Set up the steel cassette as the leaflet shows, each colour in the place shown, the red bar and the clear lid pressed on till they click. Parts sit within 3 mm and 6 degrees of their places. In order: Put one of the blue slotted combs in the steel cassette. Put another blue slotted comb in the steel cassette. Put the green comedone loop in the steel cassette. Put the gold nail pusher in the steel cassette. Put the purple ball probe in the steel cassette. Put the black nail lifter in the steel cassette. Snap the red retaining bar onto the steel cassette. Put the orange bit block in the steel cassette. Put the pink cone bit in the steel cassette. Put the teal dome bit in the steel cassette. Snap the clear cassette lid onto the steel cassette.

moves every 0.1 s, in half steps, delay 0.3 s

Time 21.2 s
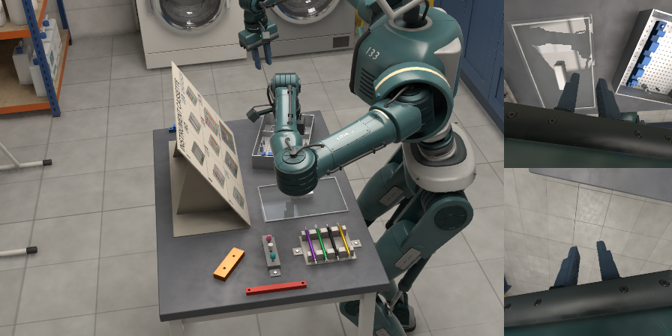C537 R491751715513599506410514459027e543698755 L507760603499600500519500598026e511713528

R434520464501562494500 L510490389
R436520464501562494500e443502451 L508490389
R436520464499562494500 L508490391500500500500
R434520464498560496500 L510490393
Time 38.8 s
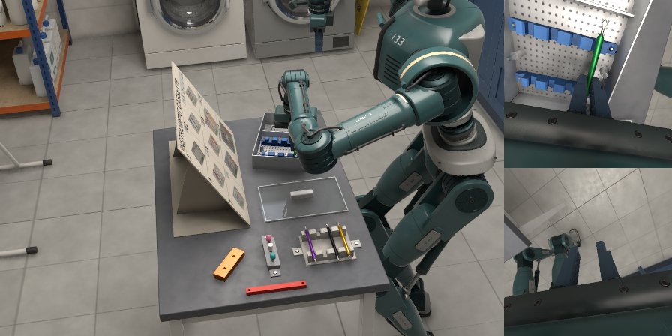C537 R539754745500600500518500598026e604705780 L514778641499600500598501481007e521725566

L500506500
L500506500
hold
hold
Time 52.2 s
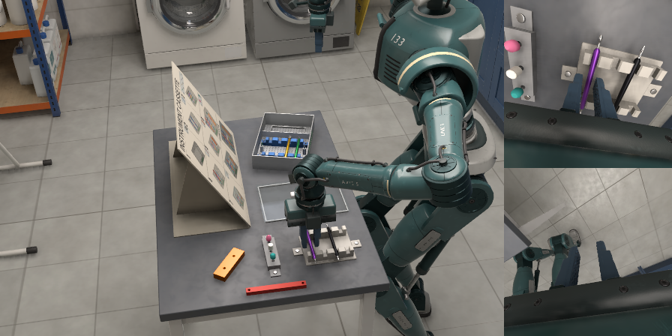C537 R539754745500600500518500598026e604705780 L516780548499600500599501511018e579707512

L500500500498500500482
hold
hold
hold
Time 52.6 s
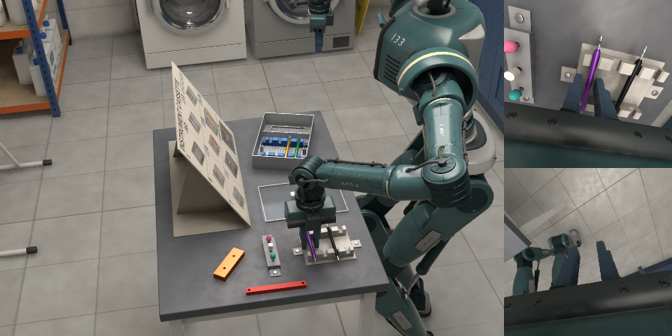C537 R539754745500600500518500598026e604705780 L516780548499600499599501511016e579707512

L500496500
L500478500
L500458502
L499436512
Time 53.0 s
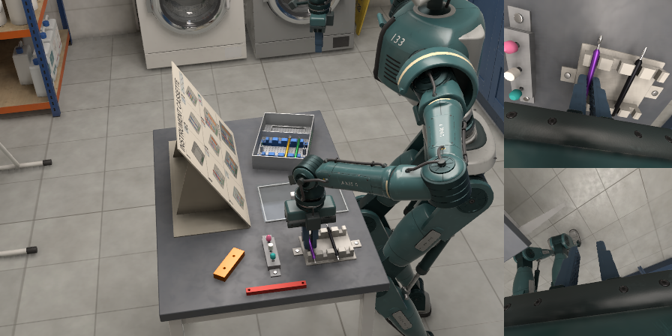C537 R539754745500600500518500598026e604705780 L516780548499600499599501511007e579707512

L496426526502502500500
L491446557502506500500
L485474588500508500500
L483494602500510498500e418524523
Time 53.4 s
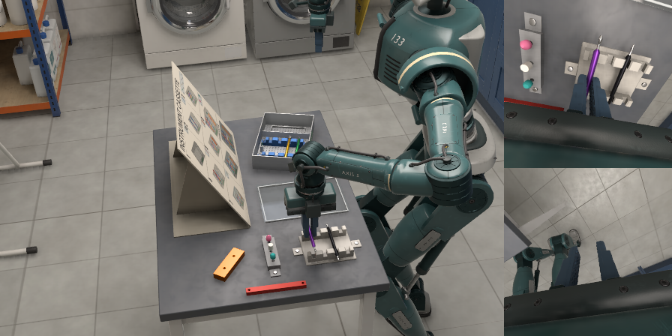C537 R539754745500600500518500598026e604705780 L515768551499600499599501511007e580705511

L483504606502510498500e414524529
L483508606502510500500e413524538
L485508606500508500500e412526546
L485506606500508500500
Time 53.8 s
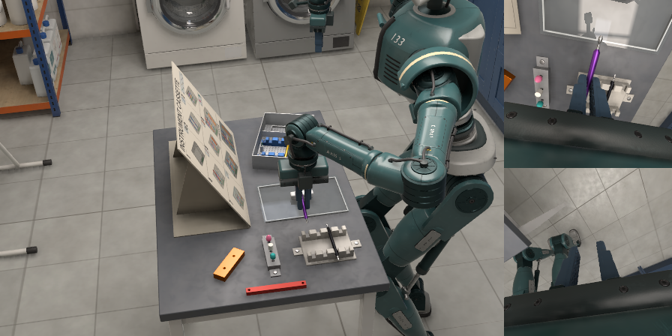C537 R539754745500600500518500598026e604705780 L512765571500600499600500504007e564710516

L485506606500510500500
L483506606502510500500
L483506604502510500500
L485508604500510500500
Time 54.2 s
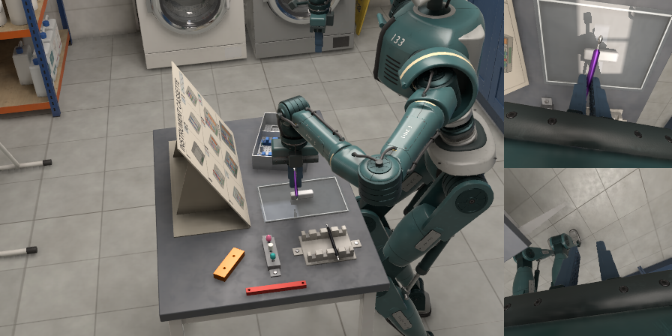C537 R539754745500600500518500598026e604705780 L509766593500600499600500497007e545716528

L485506604500508500500
L485506606502508500500e443506587
L483506606502510500500
L483506604500510500500
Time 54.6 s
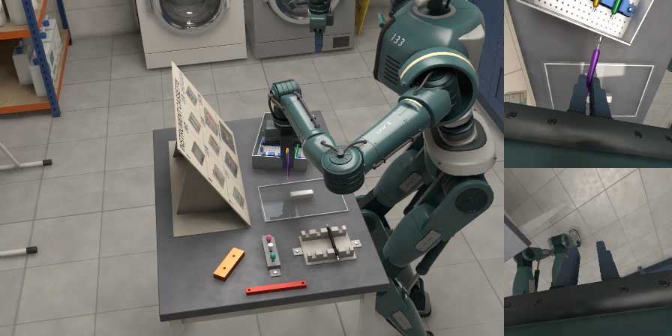C537 R539754745500600500518500598026e604705780 L506768616500600499600500491007e529720545

L486506598500508502500
L487504583502508502500
L490504565502506500500
L495502535
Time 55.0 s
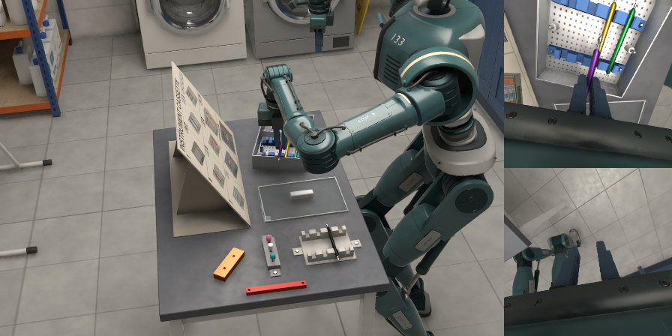C537 R539754745500600500518500598026e604705780 L502769638500600499599500484007e520721566

L499500512
hold
L500500500
L500502500
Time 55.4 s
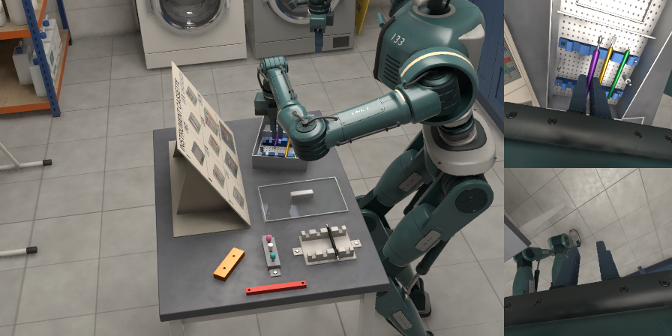C537 R539754745500600500518500598026e604705780 L501769647500600500598500481007e518721574

L500506500498500502500
L500514500
L500524500500502502500
L500532500
L500532500
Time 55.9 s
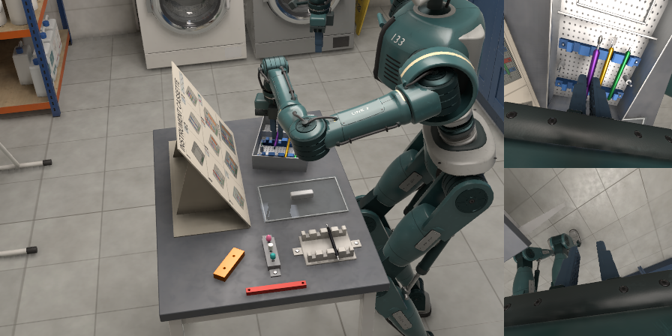C537 R539754745500600500518500598026e604705780 L501771647499600499598500481007e518722574

L500528500
L500520500
L500514498
L500510498
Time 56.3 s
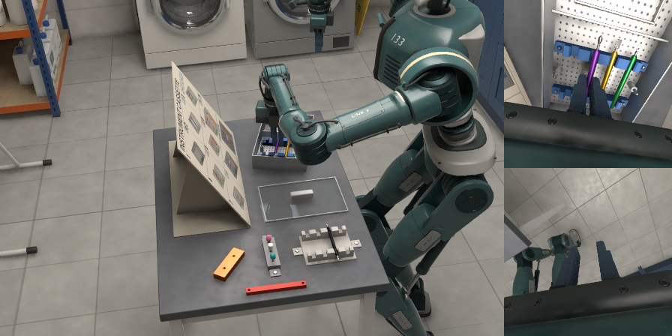C537 R539754745500600500518500598026e604705780 L501777647499600499598501481007e519725574

L500508500
L500508500
L500506500
hold
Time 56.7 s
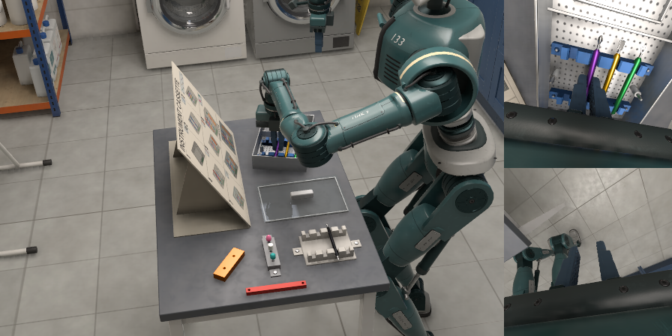C537 R539754745500600500518500598026e604705780 L501780647499600499598501481007e519726574

hold
L500502500500500500510
L500502500500500500508
hold
hold
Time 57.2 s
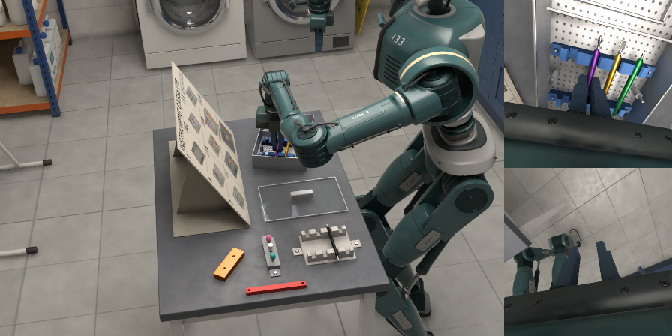C537 R539754745500600500518500598026e604705780 L501780647499600499598501481008e519726574

L500488500
L500466500
L501442494500498500503
L504424482
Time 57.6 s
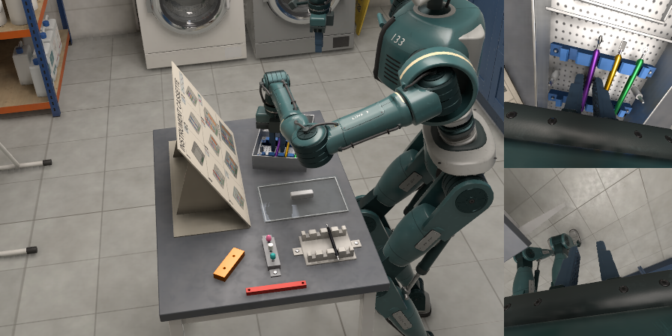C537 R539754745500600500518500598026e604705780 L501780647499600499598501481015e519726574

L512434455500496500500e500462458
L521462422500492500500
L530490401500490498500
L531502393500490498500
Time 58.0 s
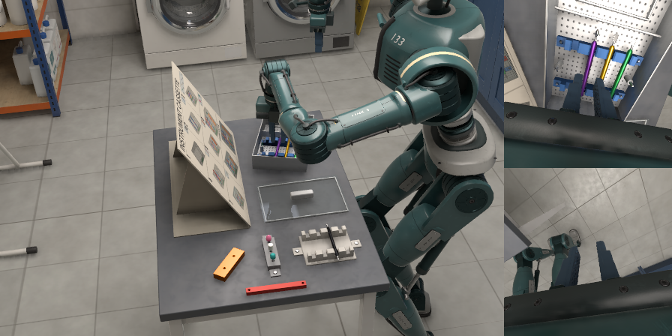C537 R539754745500600500518500598026e604705780 L502767644499600499598501482018e519720569

L531506393500490498500
L531506393500490498500
L531506393500492500500
L531508393498492500500
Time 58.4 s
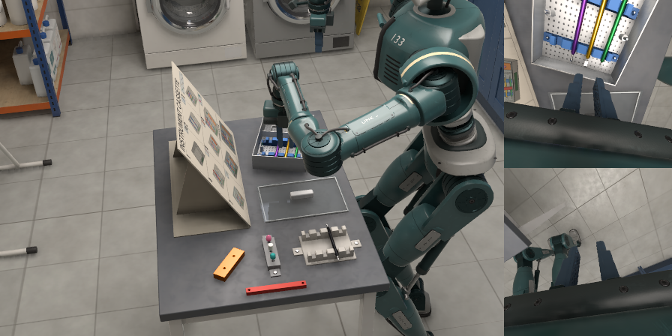C537 R539754745500600500518500598026e604705780 L508765623499600500599501489018e528719548

L531508393498490498500
L531506393500490498500
L531506393500492500500
L531506393500492500500
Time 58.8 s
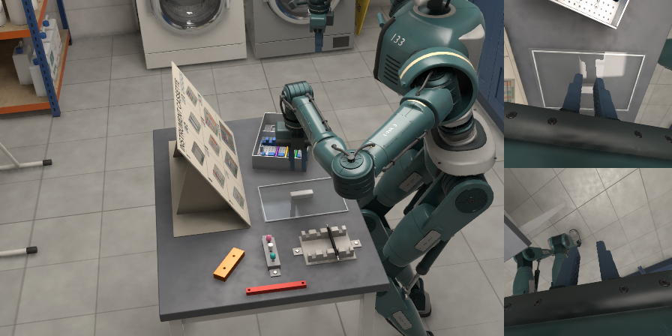C537 R539754745500600500518500598026e604705780 L514766600499600499600501495018e545717528

L529506393500490498500
L529506395500490498500
L531506395500490500500
L531504395498490500500
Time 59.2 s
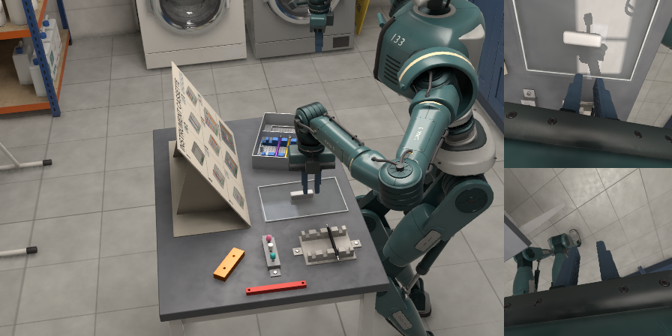C537 R539754745500600500518500598026e604705780 L521768577499600500600501502018e568710515

L528504403498492500500
L521504420500494500500
L515504446500496500500
L506502477
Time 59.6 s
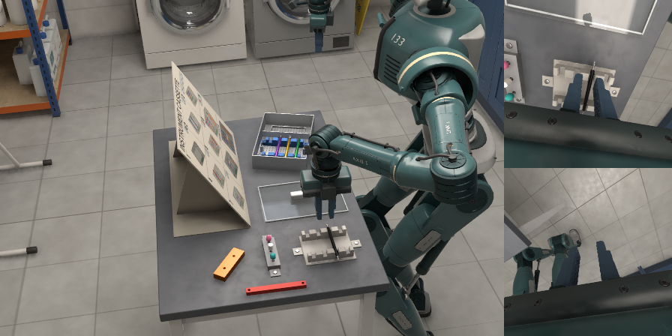C537 R539754745500600500518500598026e604705780 L527769555500600500600500509018e589701511

L501500494
hold
hold
L498512502
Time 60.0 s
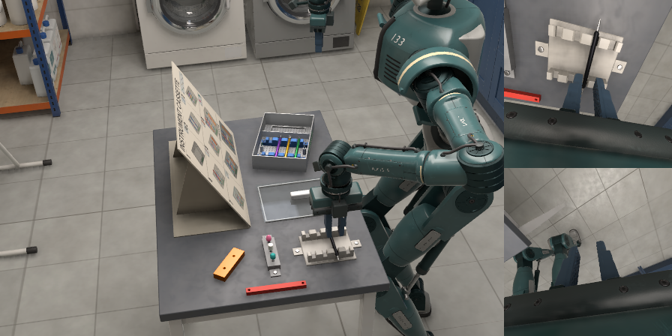C537 R539754745500600500518500598026e604705780 L530770545500600500599500512018e595698511

L498524502
L498534502
L500538500
L500534500
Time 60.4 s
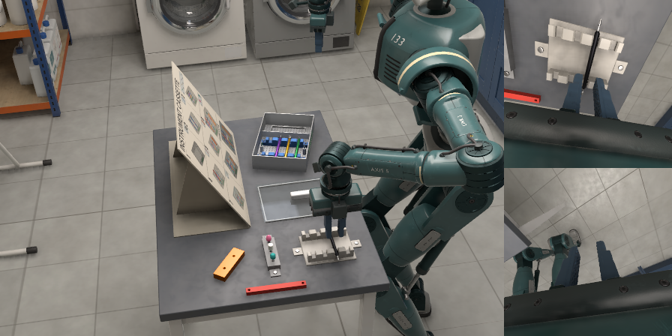C537 R539754745500600500518500598026e604705780 L530772546500600500599500512018e594698511

L500526500
L500518500
L500510500
L500504500
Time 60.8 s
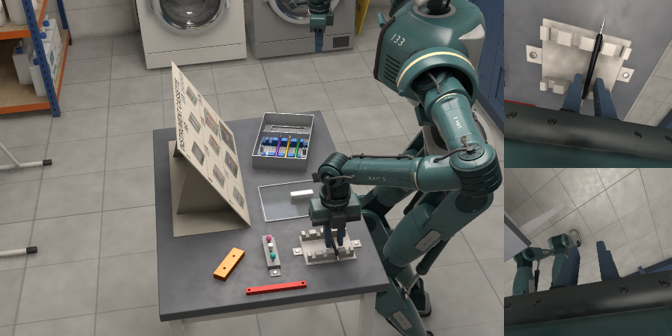C537 R539754745500600500518500598026e604705780 L529779546500600500599500512018e592700511

hold
hold
L500500500500500500482
hold
hold
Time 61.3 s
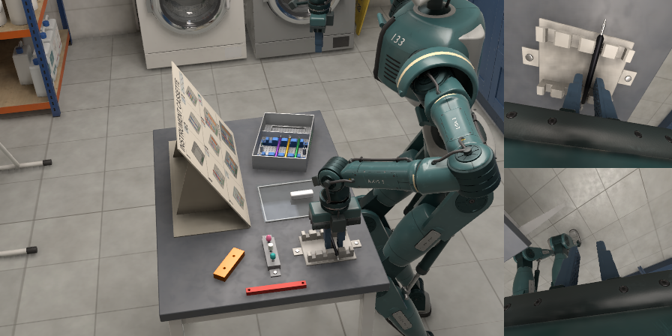C537 R539754745500600500518500598026e604705780 L530780546500600500599500512018e591700511

hold
L500496500
L500478500
L498456502
